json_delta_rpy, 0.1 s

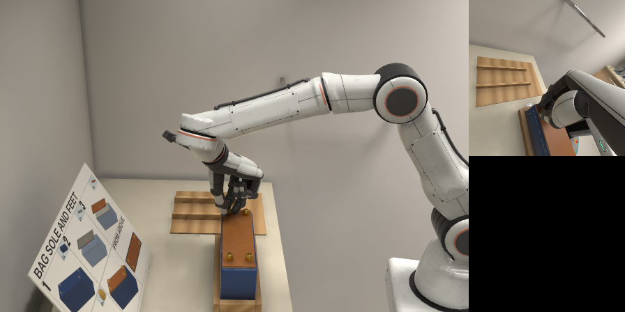R 600 -84 142, 2 -1 -100, -55 -83 0, 3, tips 21 54 176, 34 77 178, 9 80 178, -14 58 83, -30 58 76. Base. Camera 431 1059 862, 12 -89 -45, -99 -16 4

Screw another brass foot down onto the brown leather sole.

{"arm": {"position": {"x": -0.4, "y": 0.0, "z": -0.2}, "rotation": {"roll": 0.1, "pitch": 0.0, "yaw": -0.9}, "grip": 0.00}}
